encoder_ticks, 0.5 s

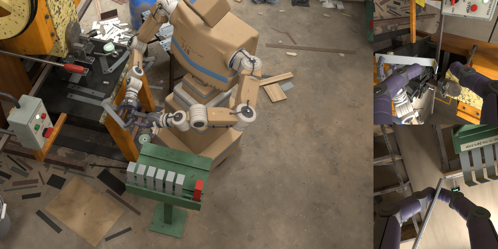R joints 33 20 -55 92 4 -19 -38, 553 -15 102, 78 59 -19, -53 80 28, 0, tips 0 -7 145, 0 6 145. L joints 97 39 -74 79 -45 18 -92, 586 123 329, 41 -80 -43, 34 -30 89, 35, tips 0 26 146, 0 -25 147. Torso joints 322. Base. Camera 1111 885 1655, -42 -37 -83, -71 70 5
2427,2280,1426,3090,2094,1837,1614,0,0,-7,145,0,6,145,3153,2489,1206,2952,1533,2258,1000,35,0,26,146,0,-25,147,322,0,0,2048

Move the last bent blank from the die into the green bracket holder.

2645,2163,1381,2841,1866,2002,1624,0,0,22,127,0,-31,117,3154,2488,1205,2950,1532,2261,996,36,0,26,146,0,-26,147,322,0,0,2048
